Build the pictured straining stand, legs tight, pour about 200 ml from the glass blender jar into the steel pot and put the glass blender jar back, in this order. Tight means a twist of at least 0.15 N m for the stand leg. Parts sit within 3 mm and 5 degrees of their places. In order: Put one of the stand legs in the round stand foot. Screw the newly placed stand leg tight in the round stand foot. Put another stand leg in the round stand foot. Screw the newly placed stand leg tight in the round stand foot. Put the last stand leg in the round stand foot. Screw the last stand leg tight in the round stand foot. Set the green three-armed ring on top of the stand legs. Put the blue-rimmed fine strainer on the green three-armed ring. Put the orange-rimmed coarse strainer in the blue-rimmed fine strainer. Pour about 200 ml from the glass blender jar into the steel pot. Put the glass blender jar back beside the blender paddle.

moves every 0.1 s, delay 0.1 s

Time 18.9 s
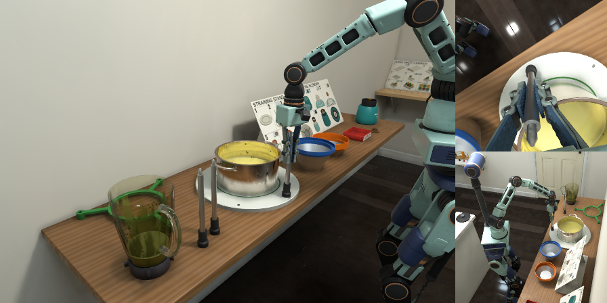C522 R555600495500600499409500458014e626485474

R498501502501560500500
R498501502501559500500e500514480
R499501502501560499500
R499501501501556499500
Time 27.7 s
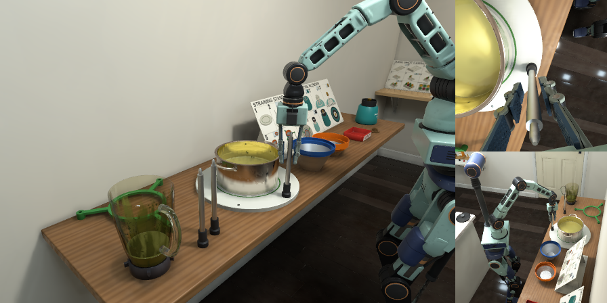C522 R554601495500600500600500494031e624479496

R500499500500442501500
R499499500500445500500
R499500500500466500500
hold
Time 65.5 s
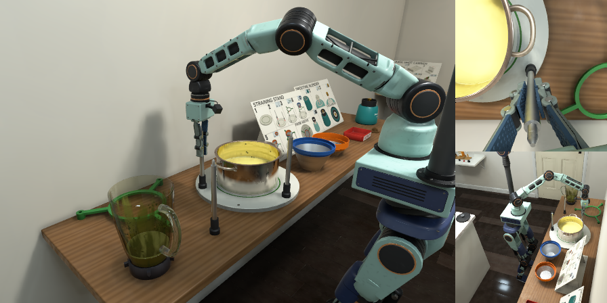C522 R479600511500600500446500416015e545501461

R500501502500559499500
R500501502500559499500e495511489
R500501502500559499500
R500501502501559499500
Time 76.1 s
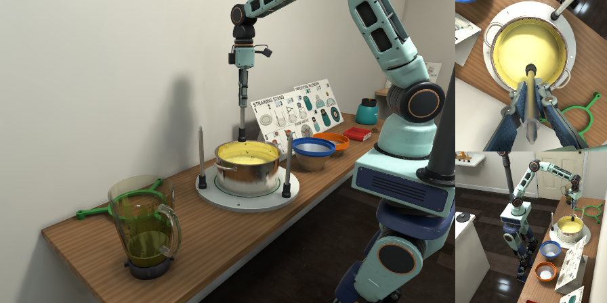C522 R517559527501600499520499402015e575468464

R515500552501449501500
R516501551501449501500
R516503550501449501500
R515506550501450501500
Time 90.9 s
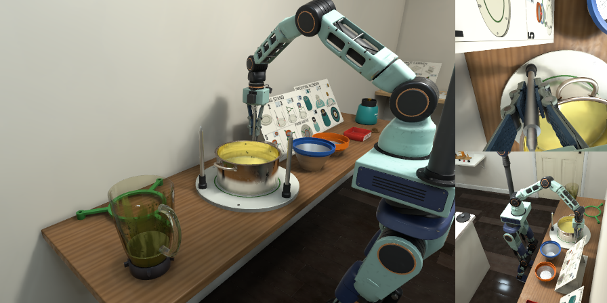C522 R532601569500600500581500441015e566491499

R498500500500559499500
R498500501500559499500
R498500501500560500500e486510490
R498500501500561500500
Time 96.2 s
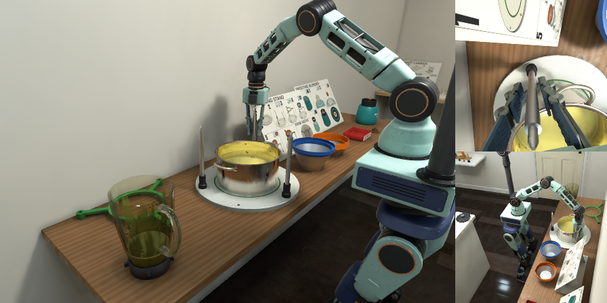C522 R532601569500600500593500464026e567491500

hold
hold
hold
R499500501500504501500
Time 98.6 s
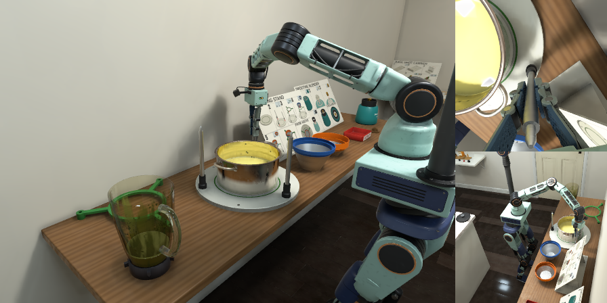C522 R532601568499600500472500596015e547509485

R501501501500561499500
R500501501500557499500e494513498
R501501501500536499500
R500501501500514500500
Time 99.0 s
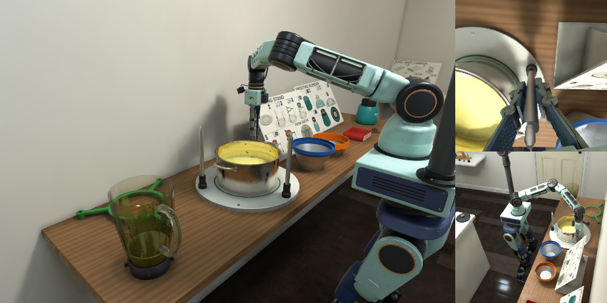C522 R532601568500600500551500586015e544515483

R501501501
hold
R501501501500501500540
hold
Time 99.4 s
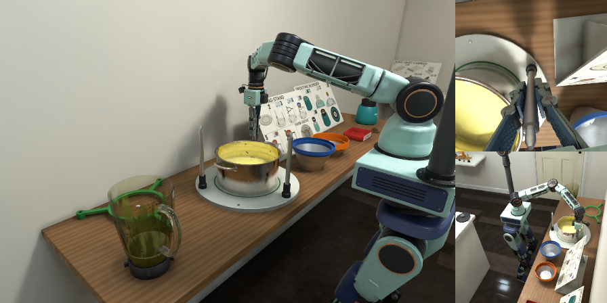C522 R531601568500600500556500583015e544515483

hold
hold
hold
hold
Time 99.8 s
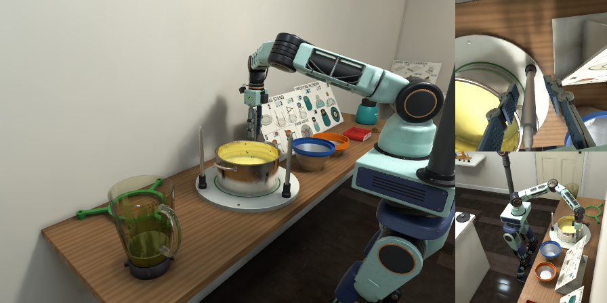C522 R532601569500600500557500582055e544516483

R500498500
R500489500
R500477500
R499464500
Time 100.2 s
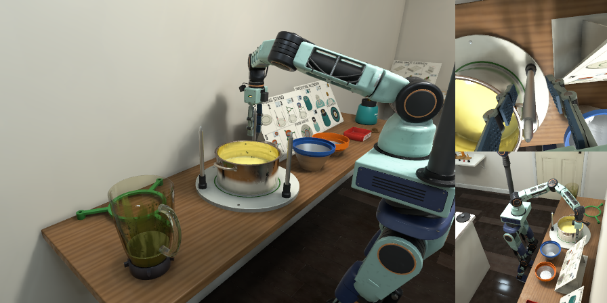C522 R532598569500600500557500582055e544515483

R499455500e506483499
R499451500e507483500
R500454500e508483501
R500463501
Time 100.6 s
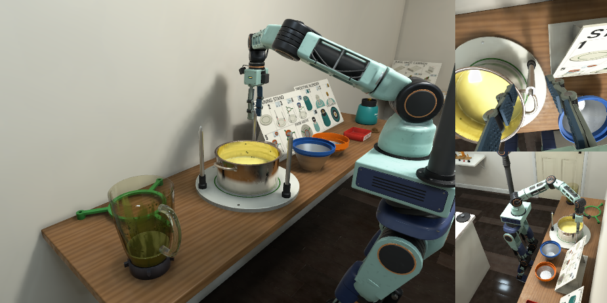C522 R531578568500600500557500582055e547507482

R501475501
R500488500
hold
hold
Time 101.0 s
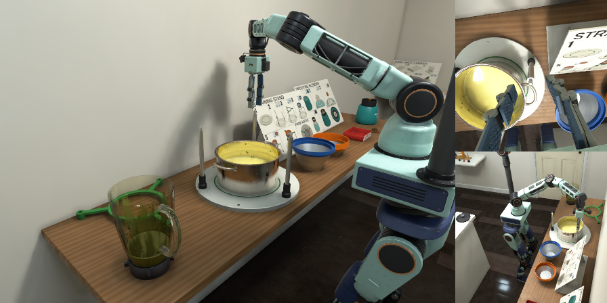C522 R532569569500600500557500582055e550502483

R500501500500499500500
hold
R500500500
R499500499500500500510
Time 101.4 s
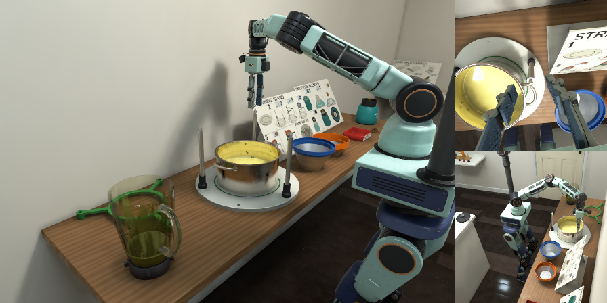C522 R532569569500600500556500583055e550502483

R493499490499497501500
R486497479497492502518
R478495467496488504500
R472495460495486505509e499490477
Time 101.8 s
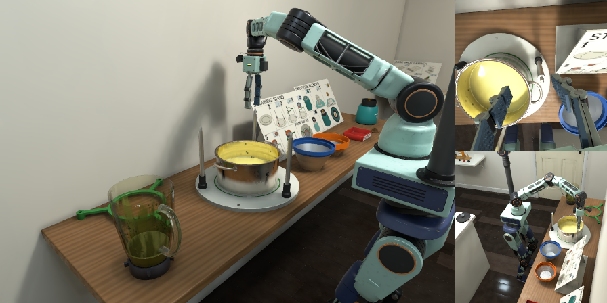C522 R527568562497600497549504587073e549501480

R470496456495485506500e499491476
R469497456495484507513e501490477
R470497455495484507500e502490478
R470497455495484507513e503491480
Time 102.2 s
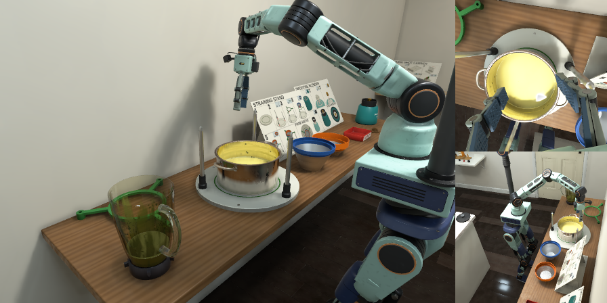C522 R514567543489599489527514595092e549496469

R470498456496485507500e503491481
R470498456496485508513e504491482
R469498455496485509500e504492482
R470498456497485509513e504494483
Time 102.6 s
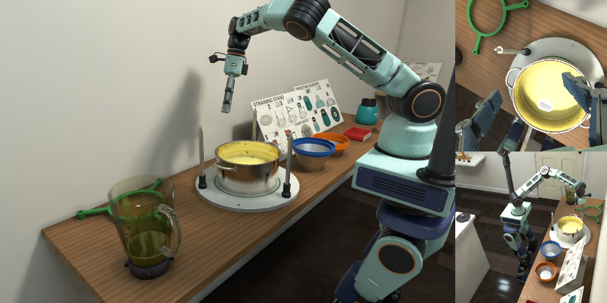C522 R500566524482596480501521598111e551492460

R470498455497485509500e504494484
R470498455497485509513e503495486
R469499456498485510500e503496486
R470503456498485510513e502499486
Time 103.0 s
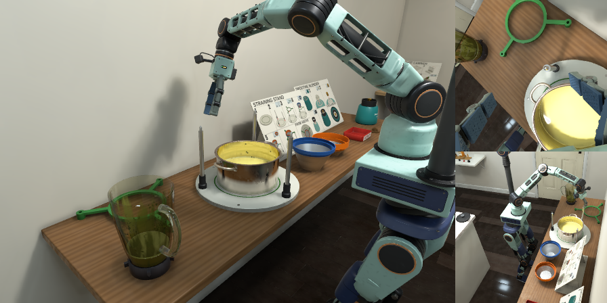C522 R486565505475592472476522594129e552489453

R472512458498487510500e499502487
R474521462499488510500e496506489
R476531466499489509500e494511490
R479537470499491508500e492514492
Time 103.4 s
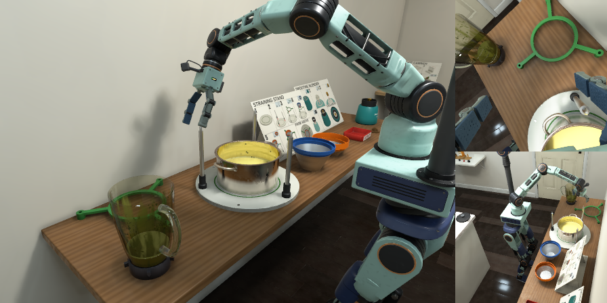C522 R474572487468588464454518587138e551490447

R481540471499492508500e490516493
R481541471499492508500e490518494
R481541472500492508500e489521495
R482542473500492508500e489522495
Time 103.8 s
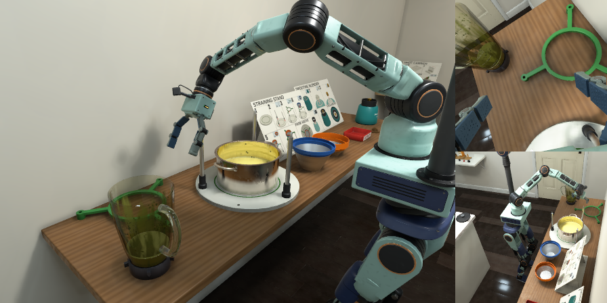C522 R465589474464584459441513579138e547498445

R482543473500493508500e489524496
R483543475500494508500e489526497
R484543477500494507500e489528499
R485541479500494507500e490529499
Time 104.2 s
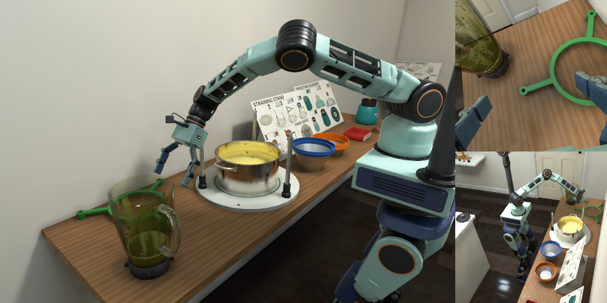C522 R457608463460579455431506572138e542509443

R489534483500496506500
R492524488500497504500
R496512495
R499504499
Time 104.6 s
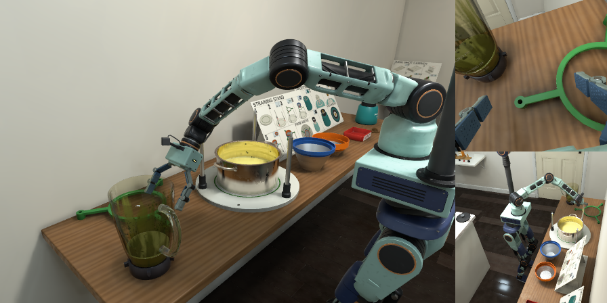C522 R452621456458577452426501567138e538519443

hold
hold
R498510501
R497521502
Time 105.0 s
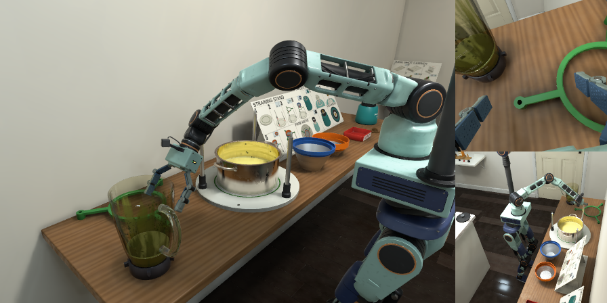C522 R452622456457577452426501567138e538520443

R497531502
R499534501500500501500e495525505
R500527501e496522502
R500518500
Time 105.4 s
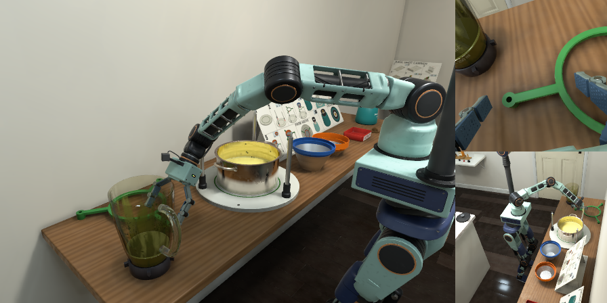C522 R451635457457577452426500567138e536529446

R500508500
hold
hold
R500500500500500500460
R500500500500500500460
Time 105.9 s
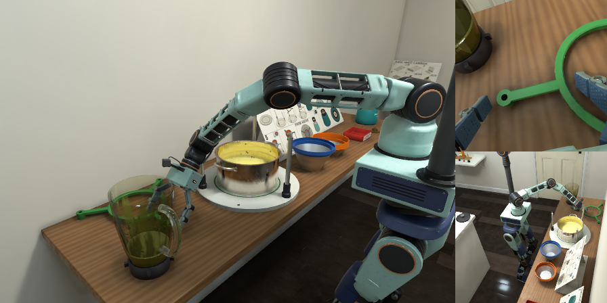C522 R451638457457576452426500567138e536533447

R500500500500500500460
R500500500500500500460
R500500500500500500460
R500501499500500499490
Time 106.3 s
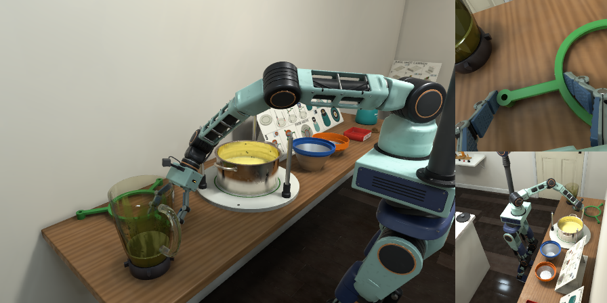C522 R451638457457576452426500567111e536533447

R500501499500500499490
R500501499500500500490
hold
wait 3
R500494499
